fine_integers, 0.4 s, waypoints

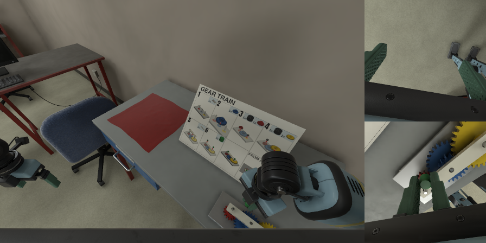R 275 -213 906, 0 0 -100, -93 -36 0, 17. L 334 493 909, -1 0 -100, 0 -100 0, 110. Base. Head 0 45. Camera 117 0 1428, 71 0 -71, 0 -100 0
27472,-21267,90561,-25860,17814,-74,1703,33360,49349,90913,-31369,7,116,11000,0,0,0,11,7865

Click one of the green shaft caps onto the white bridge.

26626,-17047,89337,-25878,17661,4,14,33371,49351,90950,-31379,6,91,11000,-4,10,-1,14,7865
